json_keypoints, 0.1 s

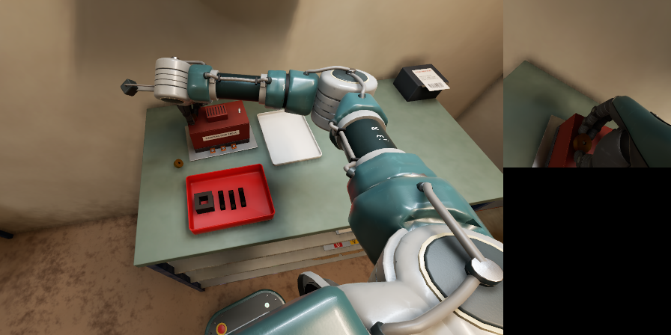R 631 -73 117, 0 1 -100, 93 -38 0, 20, tips 14 28 124, 23 63 125, 6 63 125, -10 42 56, -22 42 51. Base. Head -24 57. Camera 117 -30 605, 49 -22 -84, -41 -91 0
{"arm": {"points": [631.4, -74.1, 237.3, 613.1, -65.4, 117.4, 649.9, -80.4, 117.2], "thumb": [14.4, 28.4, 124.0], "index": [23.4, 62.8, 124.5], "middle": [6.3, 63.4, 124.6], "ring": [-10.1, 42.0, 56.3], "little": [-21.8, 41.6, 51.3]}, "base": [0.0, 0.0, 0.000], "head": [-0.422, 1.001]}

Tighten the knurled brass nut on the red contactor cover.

{"arm": {"points": [633.4, -75.3, 237.9, 625.1, -65.5, 117.9, 640.7, -85.1, 117.9], "thumb": [14.8, 39.8, 121.0], "index": [22.6, 59.7, 124.2], "middle": [6.3, 60.8, 123.7], "ring": [-10.2, 42.3, 56.0], "little": [-21.4, 41.6, 51.2]}}
